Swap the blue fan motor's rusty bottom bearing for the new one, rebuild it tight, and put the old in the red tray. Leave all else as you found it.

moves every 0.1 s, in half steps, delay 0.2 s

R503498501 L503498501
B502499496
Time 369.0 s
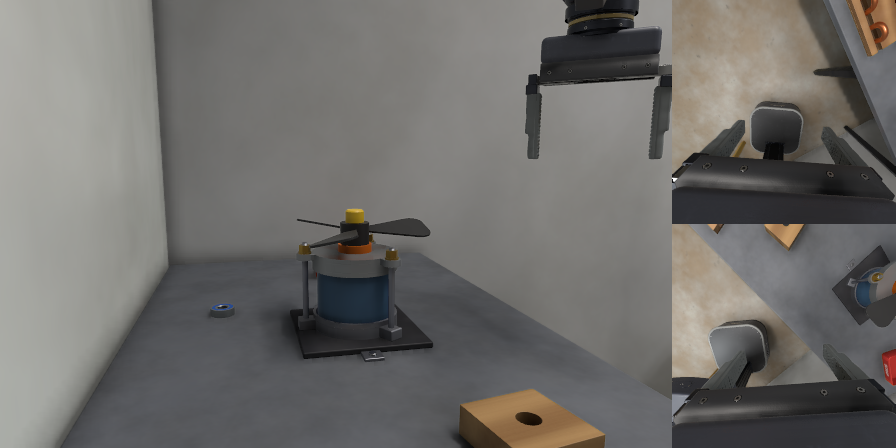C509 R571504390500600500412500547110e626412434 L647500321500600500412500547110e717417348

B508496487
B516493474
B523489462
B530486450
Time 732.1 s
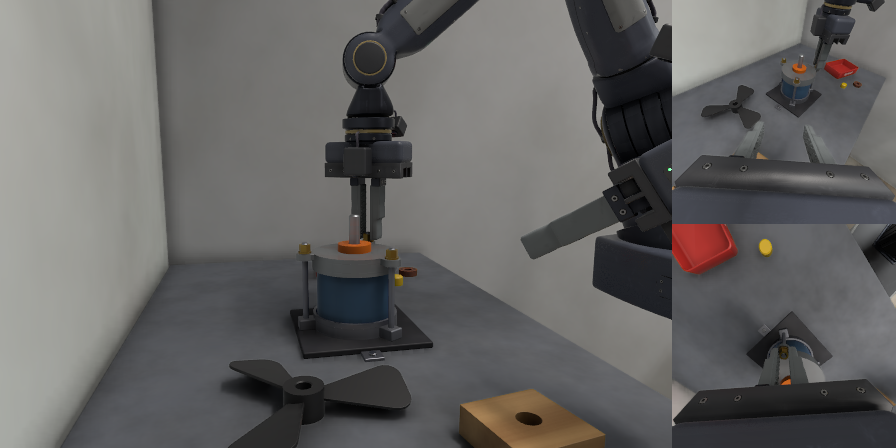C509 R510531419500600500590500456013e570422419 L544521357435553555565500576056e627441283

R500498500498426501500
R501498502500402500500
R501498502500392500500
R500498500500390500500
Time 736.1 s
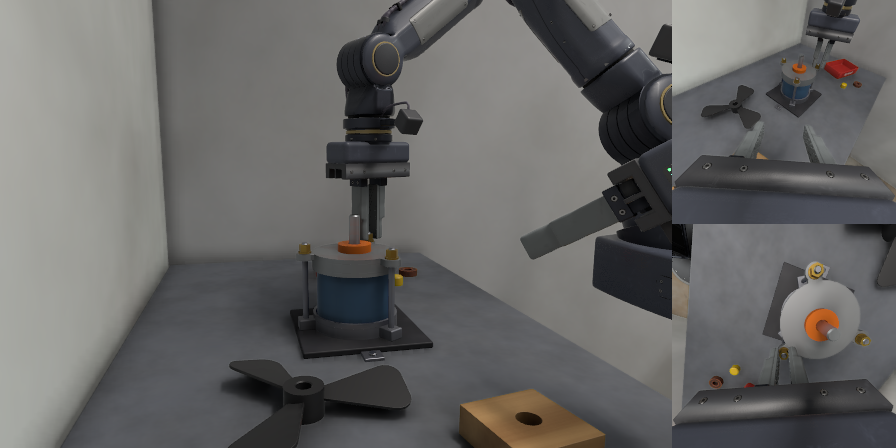C509 R510531419499600500409499459013e565425449 L544521357435553555565500576056e627441283

R502498499500580500500
R502498499500560500500
R503498501500550500500
R503498501500548500500
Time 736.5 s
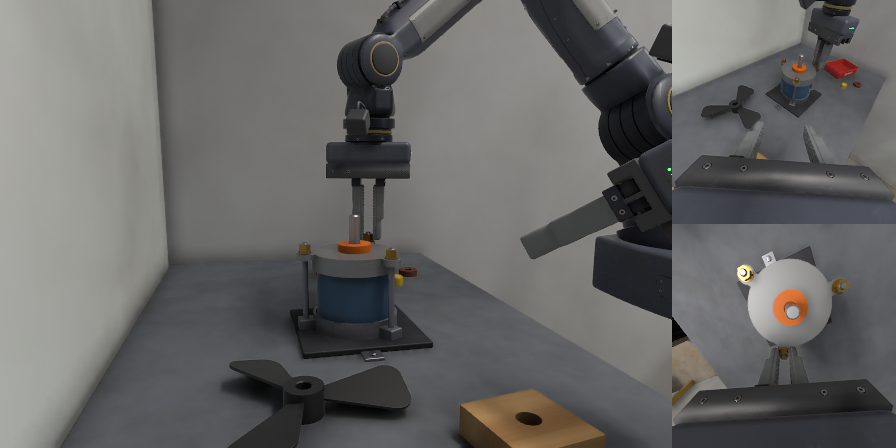C509 R510531419500600500403499523013e566424446 L544521357435553555565500576056e627441283

R502498499500548500500
R502498499500548500500
R502498499500548500500
R502498499500548500500
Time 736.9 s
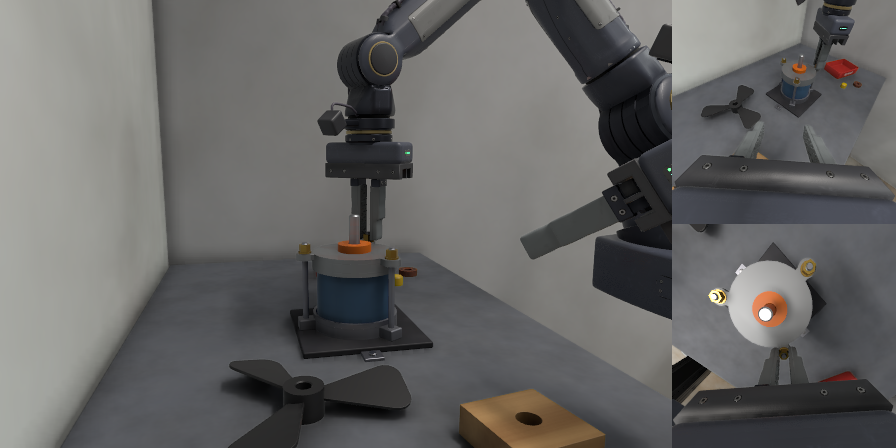C509 R510531419500600500418499557013e566423444 L544521357435553555565500576056e627441283

R502498499500548500500
R502498499500548500500
R503498501500548500500
R503498501500548500500
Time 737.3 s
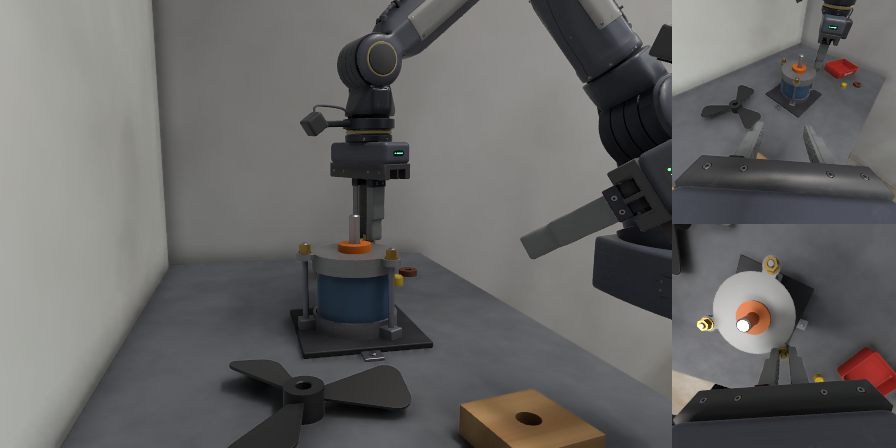C509 R510531419500600501444499583013e567423441 L544521357435553555565500576056e627441283

R503498501500548500500
R502498499500548500500
R502498499500550500500
R502498499500550500500
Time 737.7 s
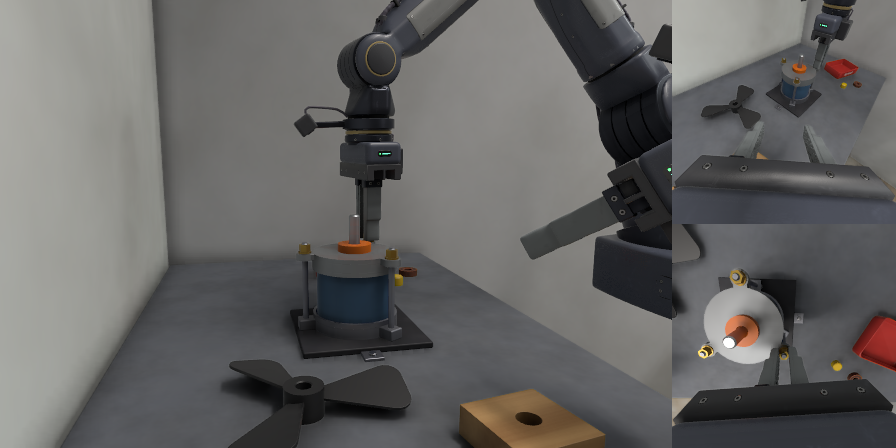C509 R510531419500600501478499598013e567422439 L544521357435553555565500576056e627441283

R503498501500548500500
R503498501500548500500
R503498501500548500500
R503498501500548500500
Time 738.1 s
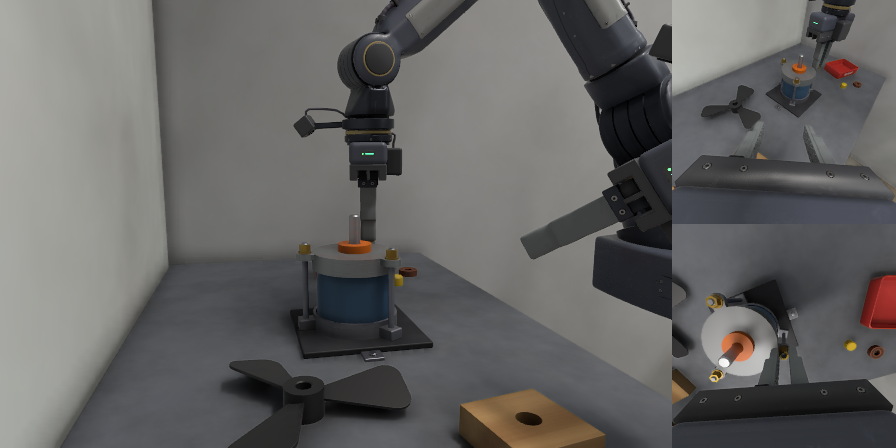C509 R510531419500600501515499599013e568422436 L544521357435553555565500576056e627441283

R503498501500548500500
R503498501500550500500
R503498501500548500500
R503498501500548500500
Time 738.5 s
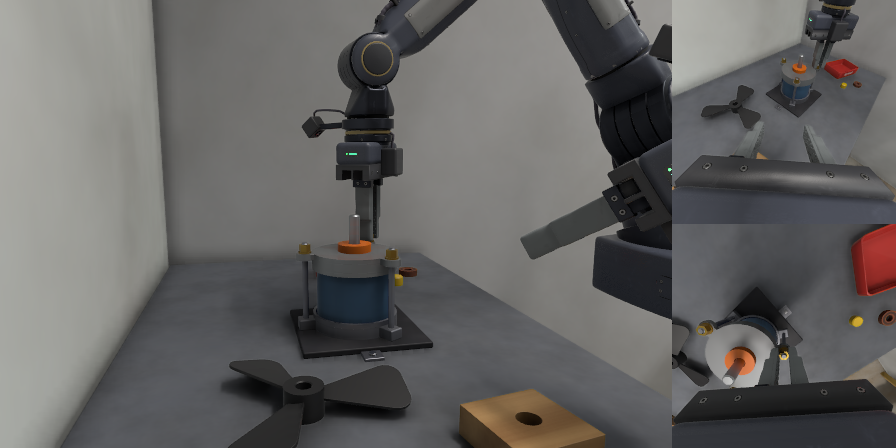C509 R510531419500600500550499586013e568422433 L544521357435553555565500576056e627441283

R503498501500550500500
R503498501500496500500
hold
hold
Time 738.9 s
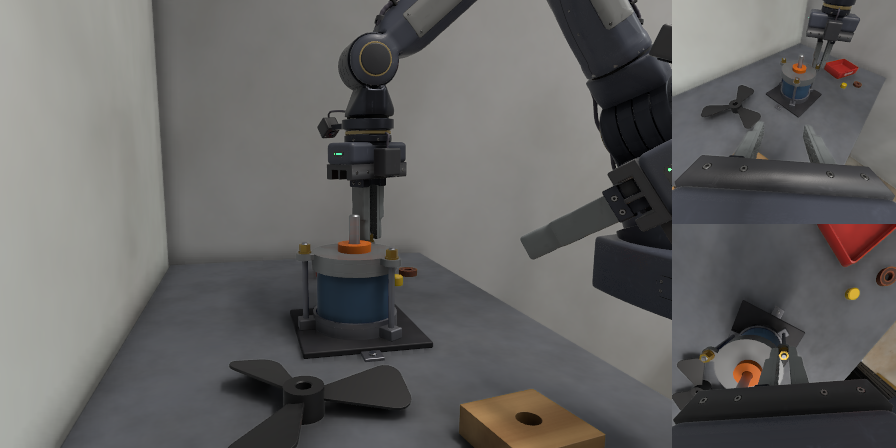C509 R510531419501600500575500567013e568421432 L544521357435553555565500576056e627441283

hold
hold
R503498501500508500500
R503498501500516500500
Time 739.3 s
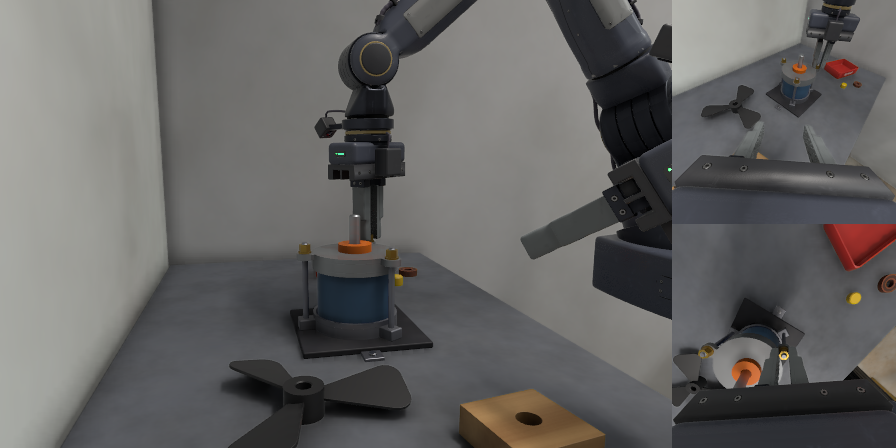C509 R510531419500600500567500574013e568421432 L544521357435553555565500576056e627441283

R503498501500520500500
R503498501500520500500
R503498501500514500500
hold
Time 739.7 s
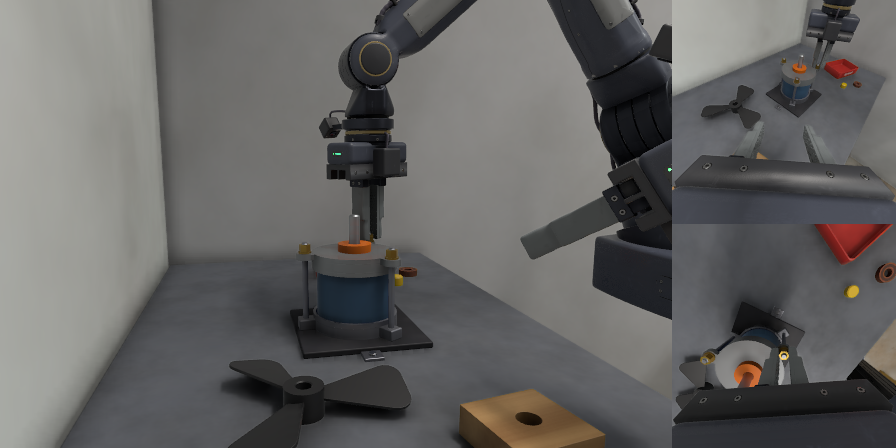C509 R510531419500600500576500565013e568421431 L544521357435553555565500576056e627441283

hold
R503498501500502500510
hold
hold
hold
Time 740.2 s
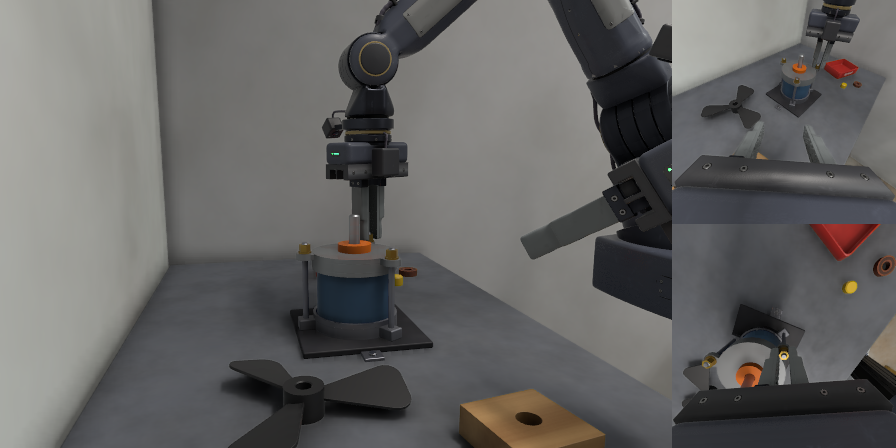C509 R510531419501600500578500563016e568421431 L544521357435553555565500576056e627441283

hold
hold
R502482499500488500500
R502464499500472500500
R500460500500448500500
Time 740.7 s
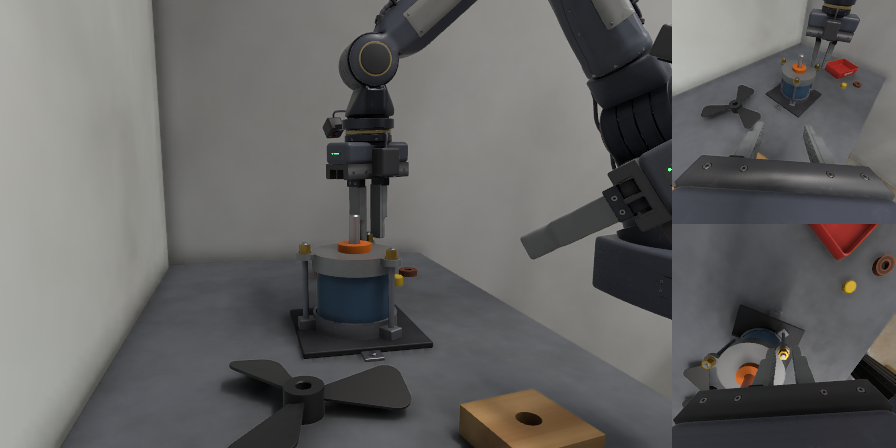C509 R510530419501600500576499565023e569421431 L544521357435553555565500576056e627441283

R501462502500426500500
R500464500500416500500
R499466498500414500500
R493474494500416500500
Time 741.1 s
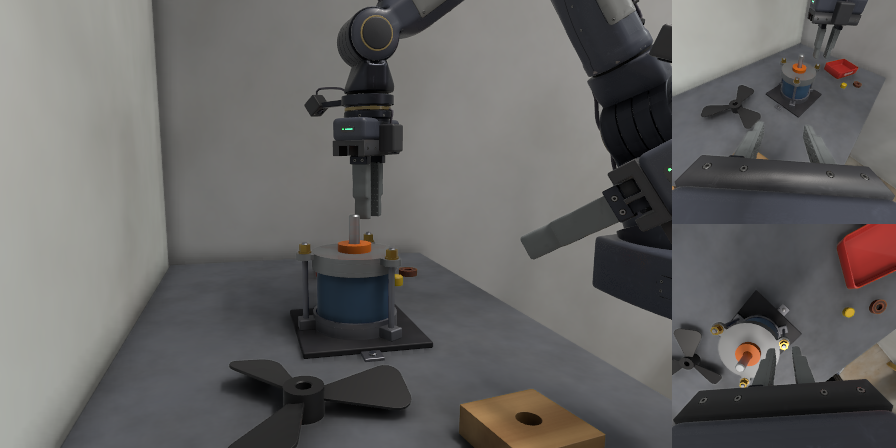C509 R510522419501600500535500594023e572419437 L544521357435553555565500576056e627441283

R488484488500416500500
R481492482500414500500
R477496478500414500500
R474498477500414500500
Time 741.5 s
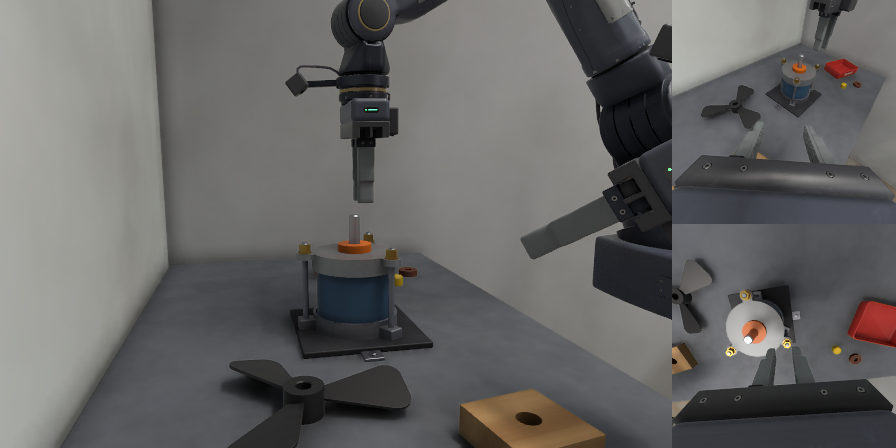C509 R507518416500600501471500596023e571420439 L544521357435553555565500576056e627441283

R475500478500414500500
R474500477498412501500
R474498477498414501500
R474498477501414502500
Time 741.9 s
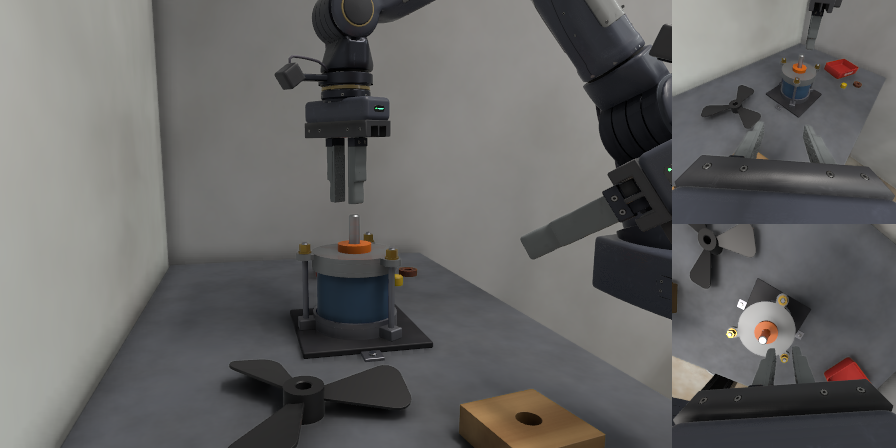C509 R501518411500600500419500558023e565424439 L544521357435553555565500576056e627441283

R475498478501416502500
R474498477500414500500
R475500478500414500500
R476500476500414500500
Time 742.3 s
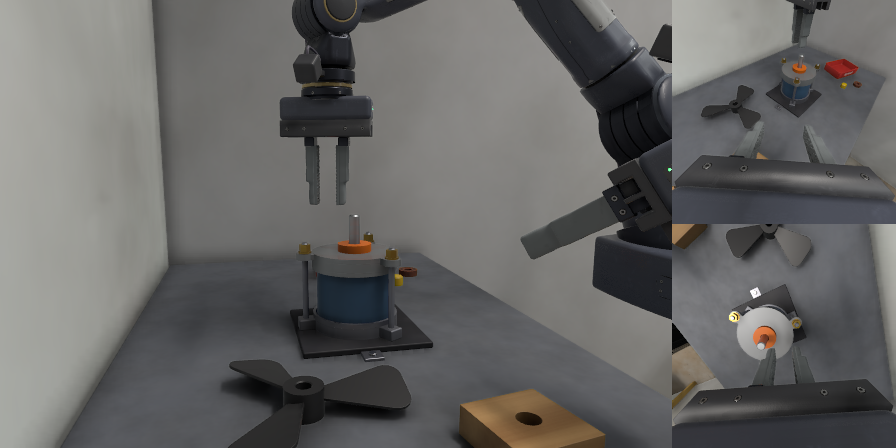C509 R495518406500600500400500497023e559428439 L544521357435553555565500576056e627441283

R478502479500414500500
R485510485498414501500
R491520491498414501500
R496526495501418502500
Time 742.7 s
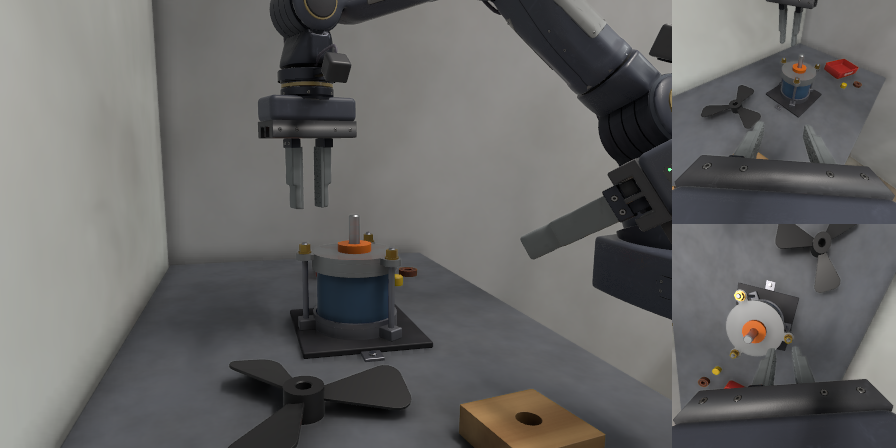C509 R490519401500600500422500437023e554434439 L544521357435553555565500576056e627441283

R499528498501426502500
R502522499500442500500
R503514501500460500500
R503510501498472501500
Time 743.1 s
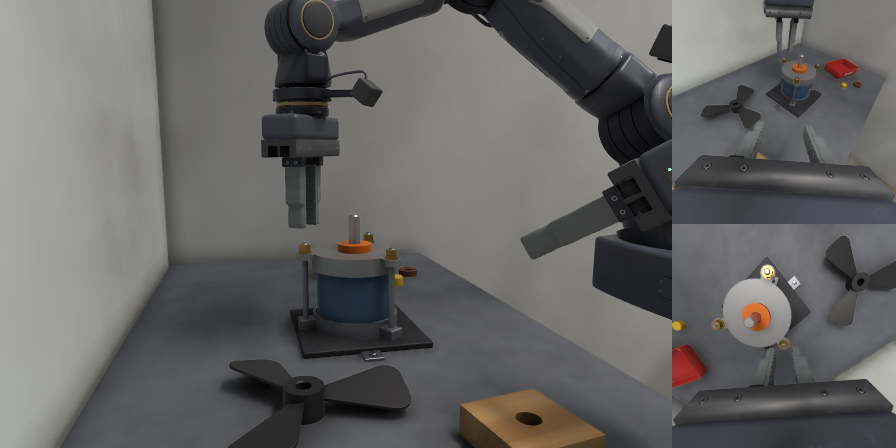C509 R489525401500600500466500406023e551438441 L544521357435553555565500576056e627441283

R503508501498478501500
R502504499500488500500
hold
hold
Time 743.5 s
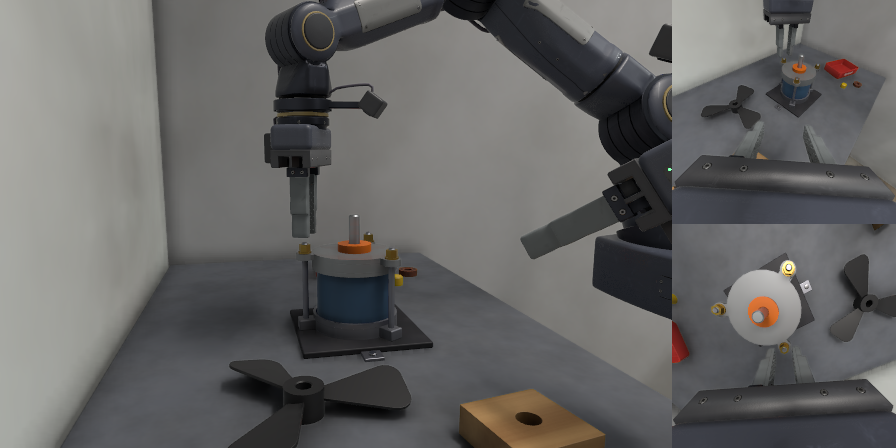C509 R489527401500600500482500402023e550439442 L544521357435553555565500576056e627441283

R503496501
hold
hold
R503506501
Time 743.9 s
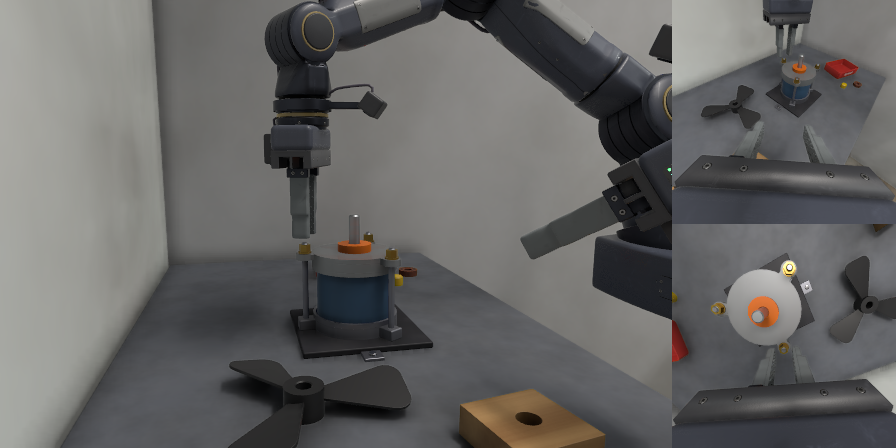C509 R489527400500600500482500402023e550439442 L544521357435553555565500576056e627441283

R503512501
R503512501
R501512502
R501512502
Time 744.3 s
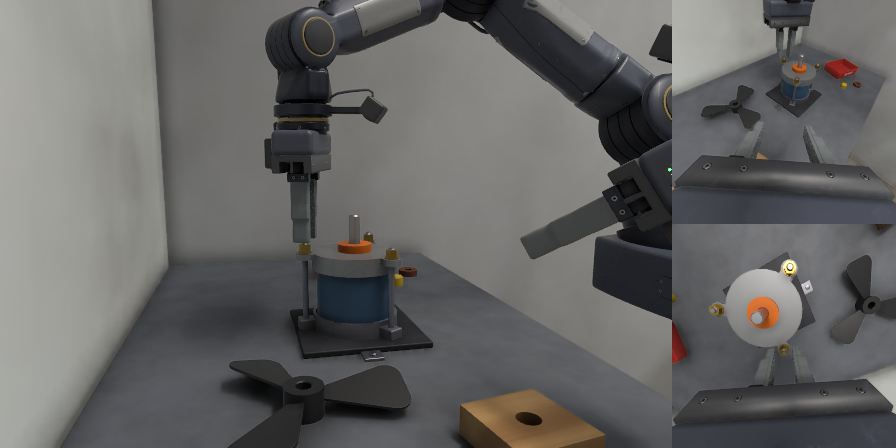C509 R489529401500600500482500402023e549439442 L544521357435553555565500576056e627441283

R502510499
R502506499
hold
R503498501
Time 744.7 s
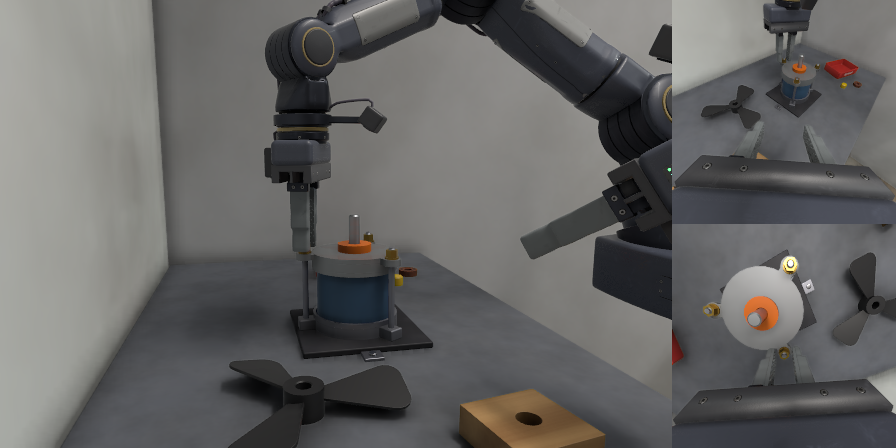C509 R489531400500600500482500402023e548440442 L544521357435553555565500576056e627441283

hold
R503498501500500500477
R502498499500502500500
R502498499500508500500
R503498501500524500500
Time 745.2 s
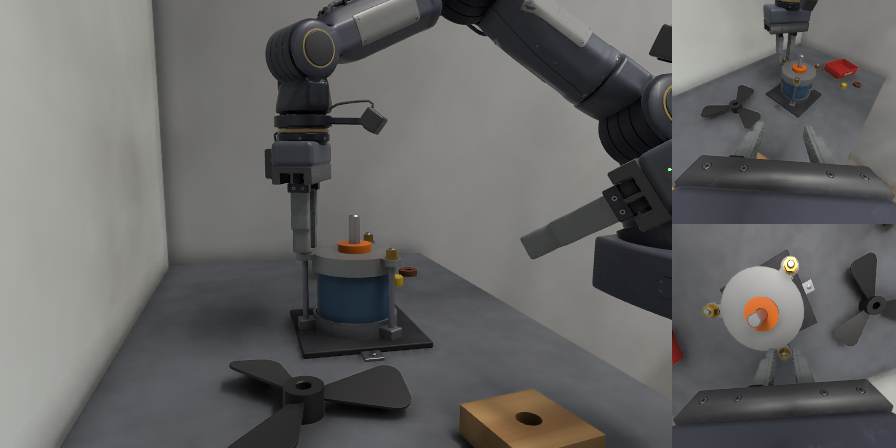C509 R489531401500600500481500402023e549440442 L544521357435553555565500576056e627441283

R501498502500546500500
R501498502500572500500
R501498502500590500500
R501498502500598500500
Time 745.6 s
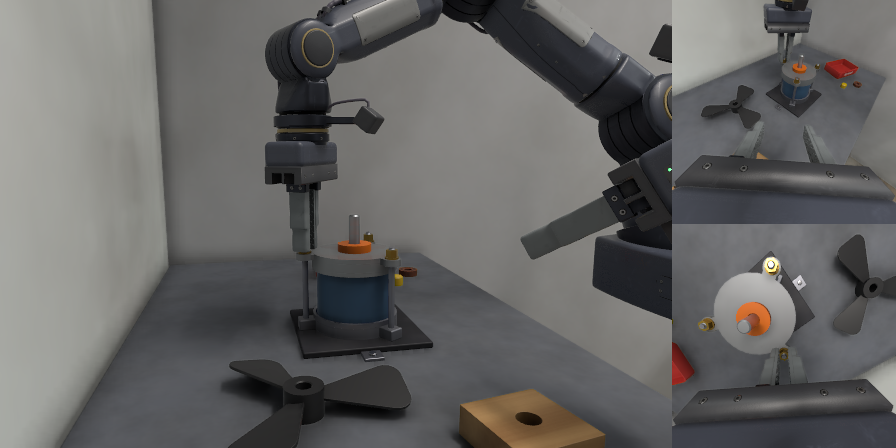C509 R489531400500600500450500413012e549439440 L544521357435553555565500576056e627441283

R501498502500600500500
R503498501500598500500
R503498501502600499500
R503498501502600499500
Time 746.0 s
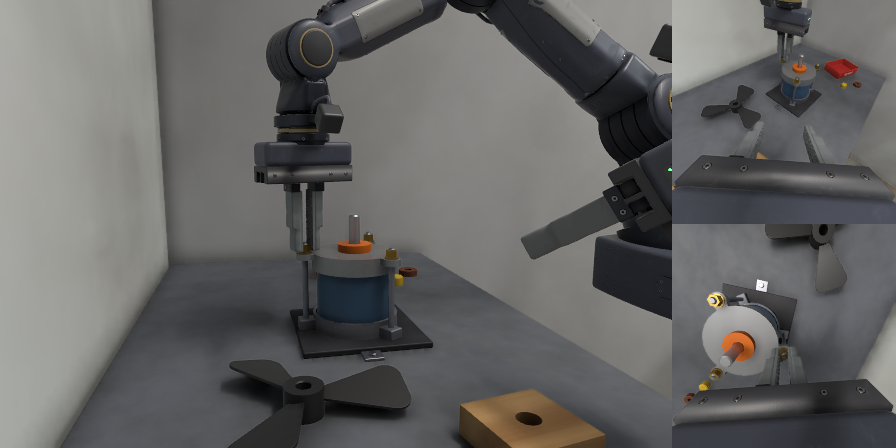C509 R489531400500600500404499471012e551437435 L544521357435553555565500576056e627441283

R503498501500598500500
R503498503500600500500
R503498503500600500500
R503498503500600500500
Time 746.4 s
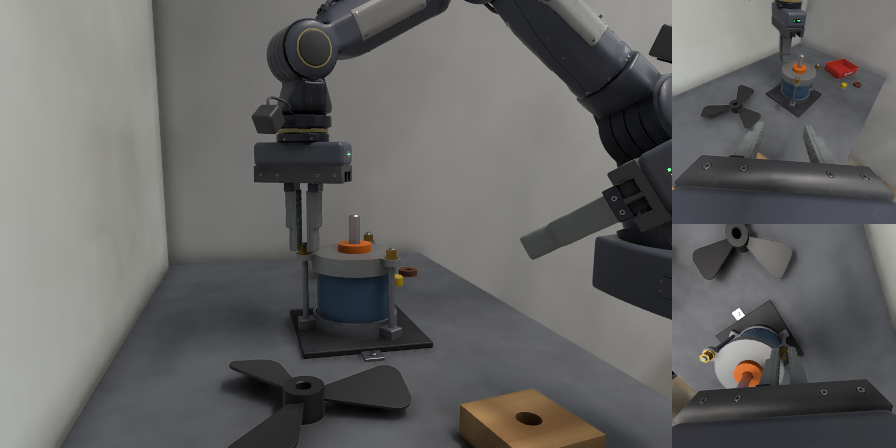C509 R489531400500600500411500545012e552435430 L544521357435553555565500576056e627441283

R503498501500598500500
R503498501499600498500
R503498501499596498500
R503498501500580500500
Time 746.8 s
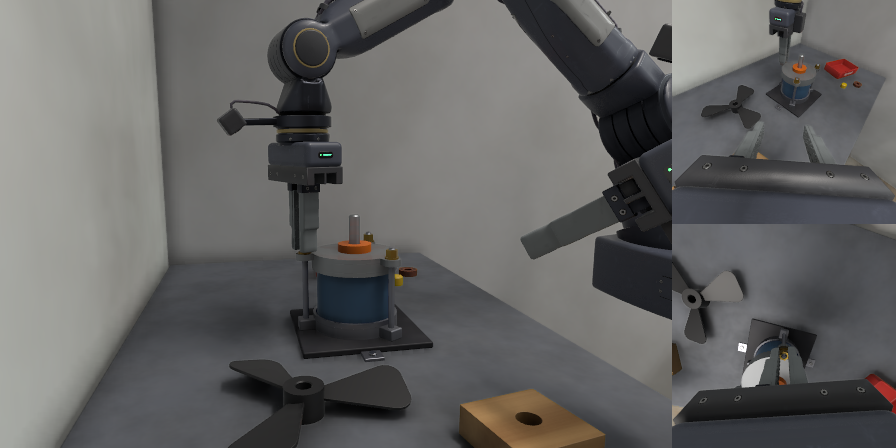C509 R489531400500600500465500594012e554434425 L544521357435553555565500576056e627441283

R504498500500558500500
R504498500500548500500
R504498500500544500500
R504498500500534500500
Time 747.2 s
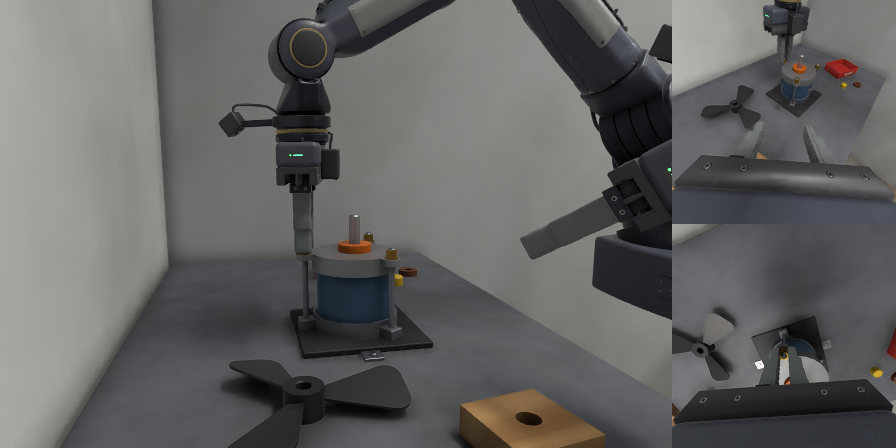C509 R489531401500600500514500599012e555434421 L544521357435553555565500576056e627441283

R504498500500522500500
R504498500500516500500
R504498500500516500500
R504498500500516500500
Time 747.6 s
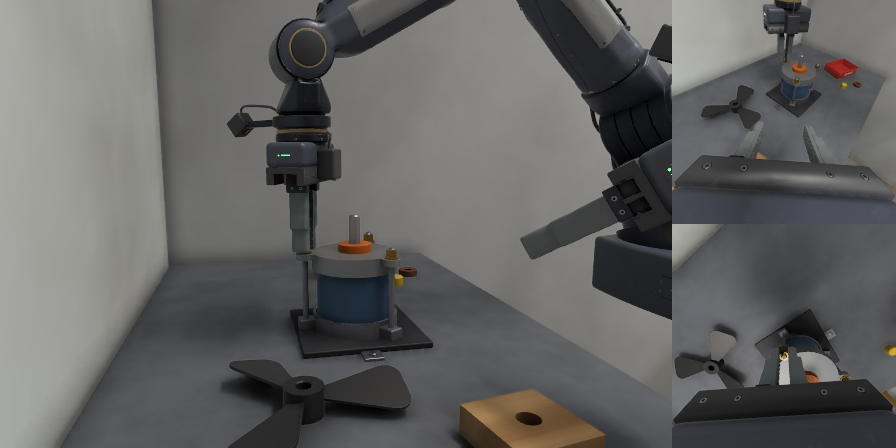C509 R489531401500600500532500595012e555434420 L544521357435553555565500576056e627441283

R504498500499516498500
R504498500499516498500
R504498500500516500500
R503498501500496500500
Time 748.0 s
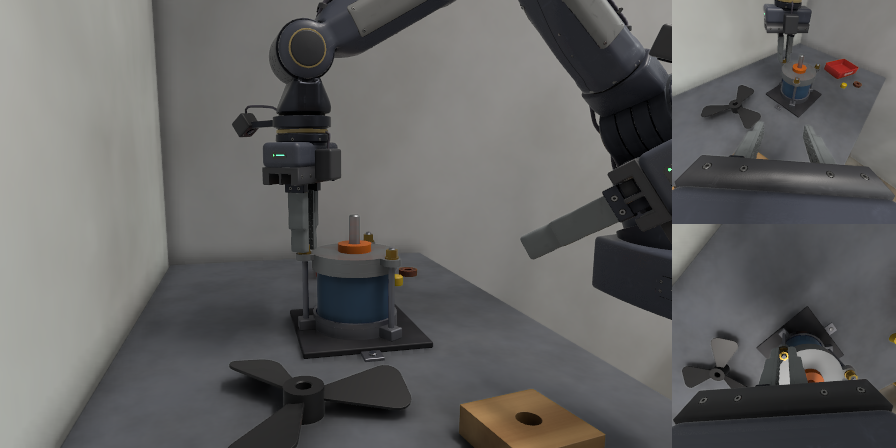C509 R489531401500600500543500590012e555434419 L544521357435553555565500576056e627441283

hold
hold
hold
hold
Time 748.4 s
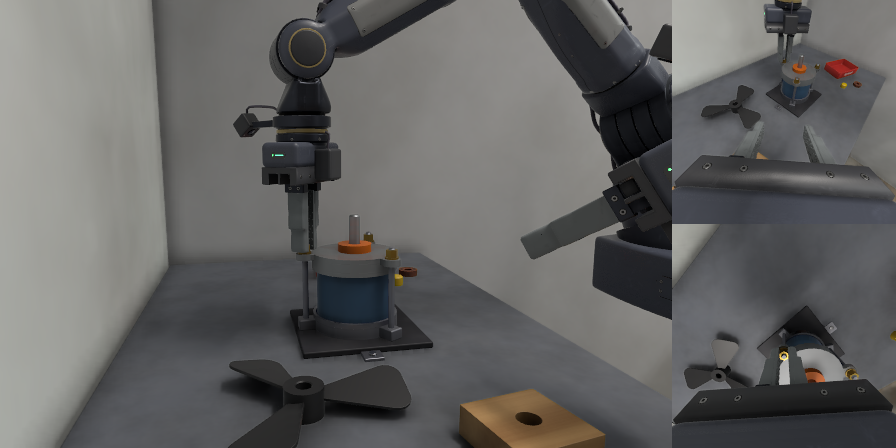C509 R489531401500600500542500591012e555434419 L544521357435553555565500576056e627441283

R503498501500510500500
R503498501500522500500
R503498501500528500500
R503498501500528500500
R503498501500520500500
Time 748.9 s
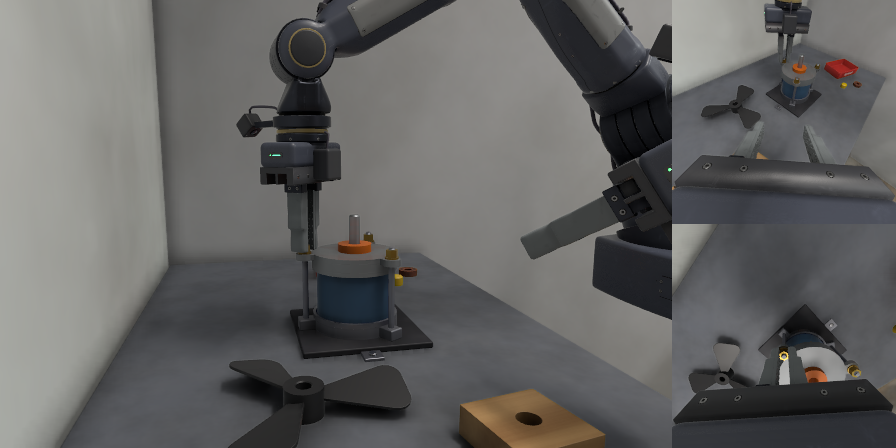C509 R489531401500600500552500585012e556434418 L544521357435553555565500576056e627441283

hold
hold
R503498501500504500512
hold
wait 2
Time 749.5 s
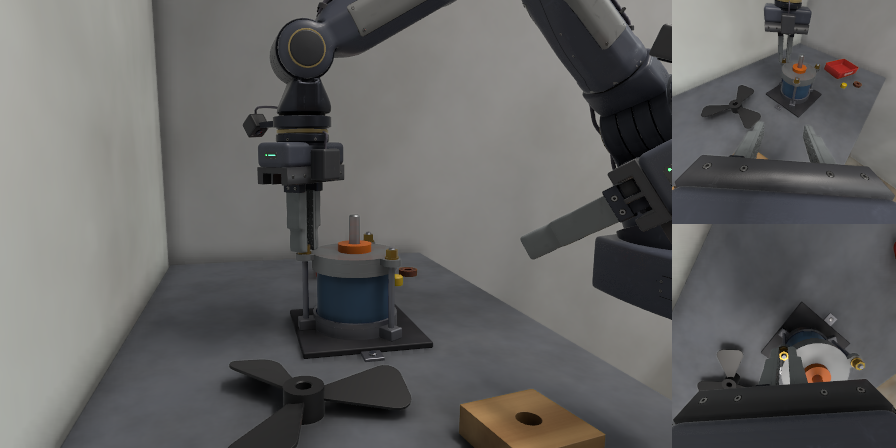C509 R489531401500600500558500581012e556434417 L544521357435553555565500576056e627441283

hold
hold
R500498500
hold
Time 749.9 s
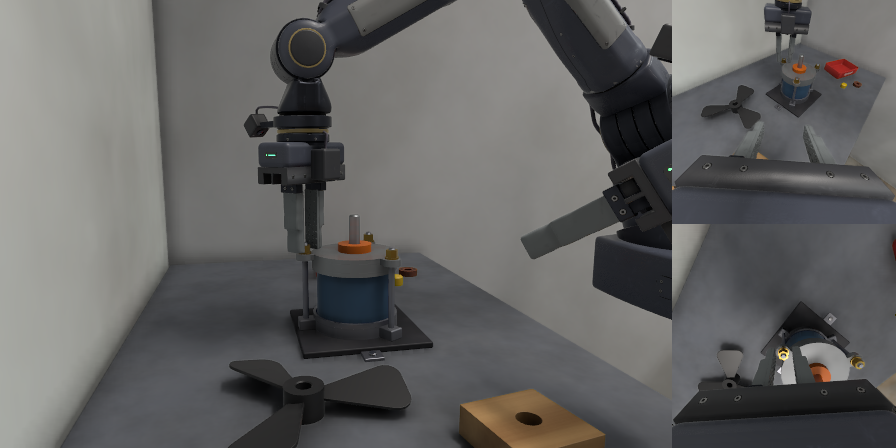C509 R489531401500600500559500581024e556434417 L544521357435553555565500576056e627441283

hold
hold
R503482501500488500500
R503464501500470500500
R502458499500444500500
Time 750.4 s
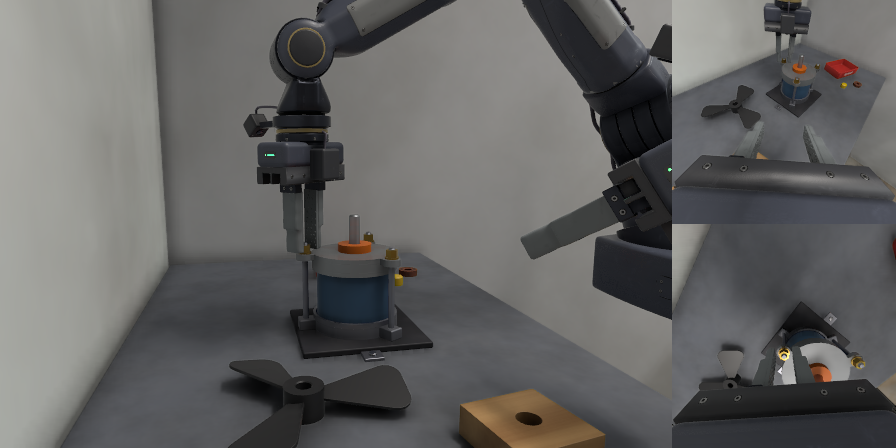C509 R489531401500600500558500581024e556433418 L544521357435553555565500576056e627441283

R502464499500424500500
R502464499500414500500
R504466500500410500500
R512472497500410500500
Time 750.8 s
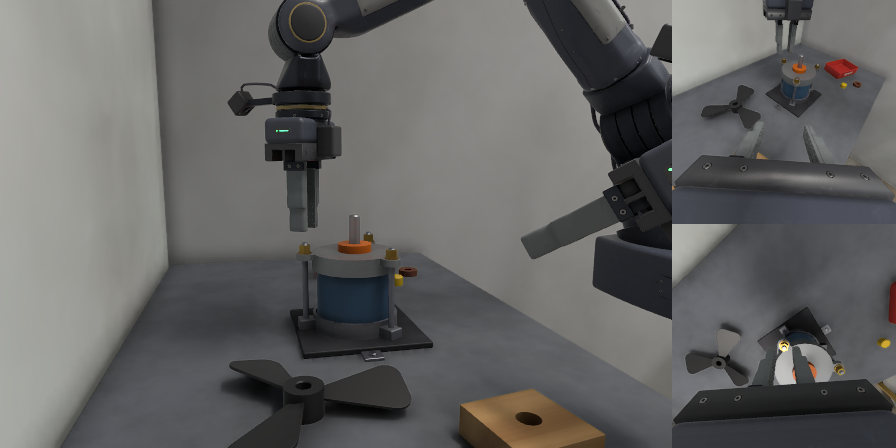C509 R489523400500600500516500599024e558431423 L544521357435553555565500576056e627441283

R522482495500412500500
R529490491500410500500
R533496490500412500500
R536500488500410500500
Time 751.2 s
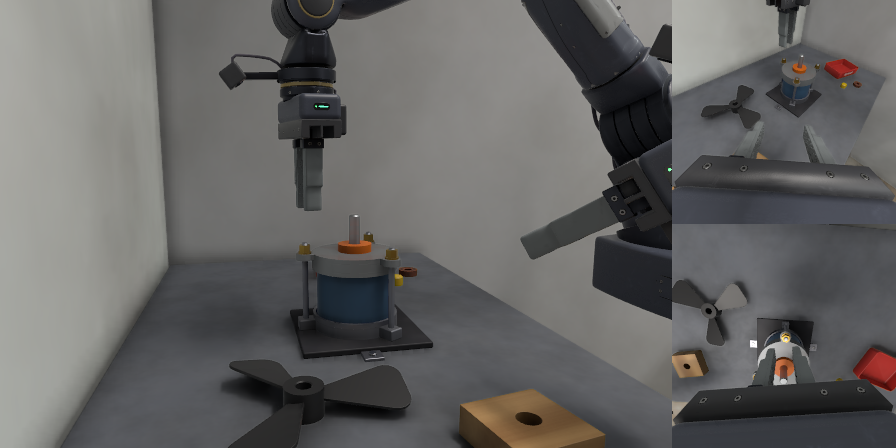C509 R492518400500600500451500587024e560428428 L544521357435553555565500576056e627441283

R536500488500412500500
R536498488500412500500
R536498488500410500500
R534500489500412500500
